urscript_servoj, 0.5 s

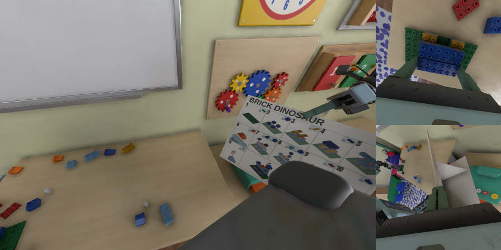R joints 145 117 -90 101 -54 98 -15, 289 -553 320, 43 59 -68, 32 -81 -49, 3. L joints 116 65 -114 77 -84 69 8, 506 521 56, -2 0 -100, -4 -100 0, 94. Torso joints 427. Base. Camera 178 -40 565, 67 -36 -65, -47 -88 0
servoj([2.5231, 2.0398, -1.5702, 1.7608, -0.9507, 1.7065, -0.2568]) # right
rq_move(249) # right
servoj([2.0331, 1.1412, -1.9937, 1.3451, -1.4593, 1.2087, 0.1383]) # left
rq_move(36) # left
set_torso([0.427])
set_base([0.000, 0.000, 0.0000])

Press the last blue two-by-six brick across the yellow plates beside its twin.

servoj([2.5223, 2.0348, -1.5701, 1.7613, -0.9472, 1.7048, -0.2489]) # right
rq_move(255) # right
servoj([1.9992, 1.1262, -1.9938, 1.3171, -1.4520, 1.1797, 0.1253]) # left
rq_move(59) # left
